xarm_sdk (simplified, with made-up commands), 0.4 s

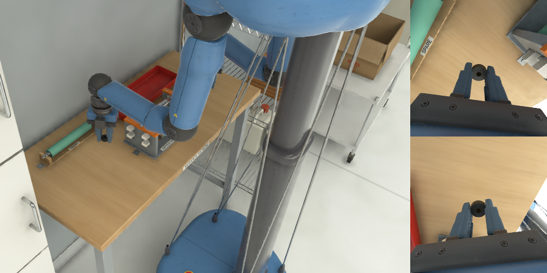R 339 -288 900, 0 1 -100, -93 -37 0, 26. L 450 200 894, -1 0 -100, -88 -48 0, 25. Base. Camera -388 1014 1992, 35 -64 -68, -83 -55 9
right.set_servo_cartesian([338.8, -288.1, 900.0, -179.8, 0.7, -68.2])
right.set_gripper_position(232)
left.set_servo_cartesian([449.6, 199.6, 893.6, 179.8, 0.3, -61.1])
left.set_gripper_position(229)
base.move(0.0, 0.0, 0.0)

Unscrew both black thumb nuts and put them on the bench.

right.set_servo_cartesian([333.4, -330.5, 844.4, -179.9, 0.2, -86.1])
right.set_gripper_position(141)
left.set_servo_cartesian([458.0, 208.7, 842.5, 179.9, 0.3, -63.8])
left.set_gripper_position(149)
base.move(0.0, -0.1, 0.0)
